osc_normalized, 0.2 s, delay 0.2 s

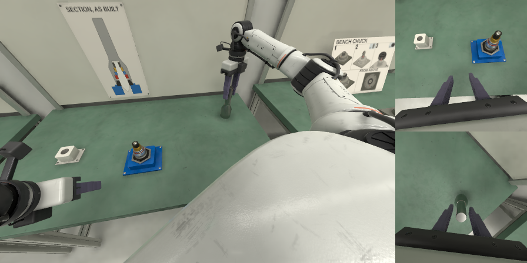R 477 -563 940, 0 0 -100, 3 -100 0, 49. L 455 104 901, 41 -21 -89, -44 -90 0, 49. Base. Camera 130 -52 1300, 52 -45 -73, -65 -76 0

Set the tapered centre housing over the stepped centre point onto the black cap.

[0.000, 0.000, 0.002, 0.000, 0.000, 0.000, 0.71, 0.000, 0.000, 0.000, 0.000, 0.000, 0.000, 0.24, 0.000, 0.000, 0.000]
